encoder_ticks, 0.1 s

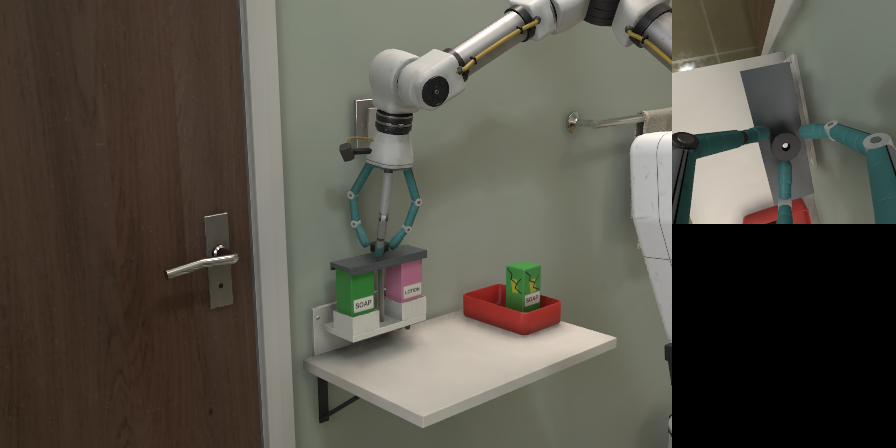R joints 138 -1 -117 100 120 -61 124, 554 146 994, 19 1 -98, 77 -62 14, 38, tips 0 -25 199, 23 12 199, -21 14 198. Torso joints 276. Camera -567 992 1351, 81 -55 -22, -57 -82 -3
3614,2039,717,3182,3411,1354,3457,38,0,-25,199,23,12,199,-21,14,198,276

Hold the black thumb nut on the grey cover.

3565,2067,767,3188,3350,1304,3105,40,0,-27,200,23,12,199,-23,14,199,276
